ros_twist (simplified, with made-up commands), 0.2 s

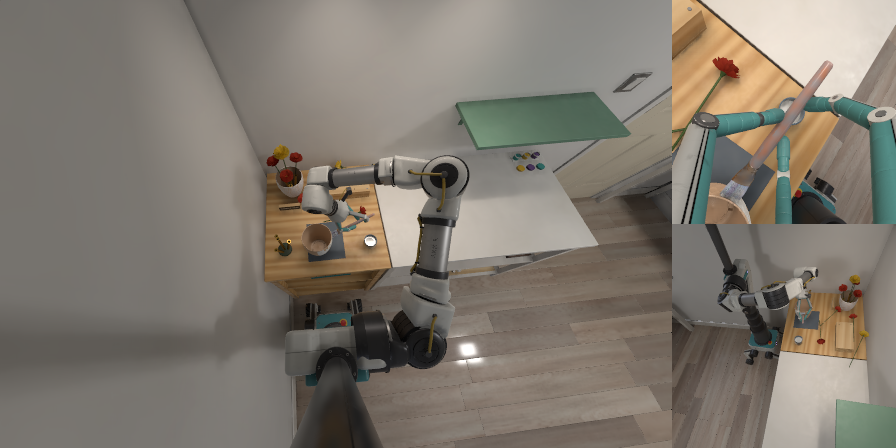R 464 -130 1019, 13 -55 -83, -98 -21 -1, 30, tips 0 -5 198, 25 15 199, -26 14 200. Base. Camera 71 -9 1853, 42 -3 -91, -8 -100 0

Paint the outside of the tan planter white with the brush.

twist: {linear: {x: 0.002, y: -0.004, z: -0.079}, angular: {x: 0.13, y: 0.02, z: 0.01}}
gripper: {position: 0.027}
thumb: {thumb_x: 0.000, thumb_y: 0.000, thumb_z: 0.000}
index: {index_x: 0.000, index_y: 0.000, index_z: 0.000}
middle: {middle_x: 0.000, middle_y: 0.000, middle_z: 0.000}
cmd_vel: {linear: {x: 0.000, y: 0.000}, angular: {z: 0.00}}
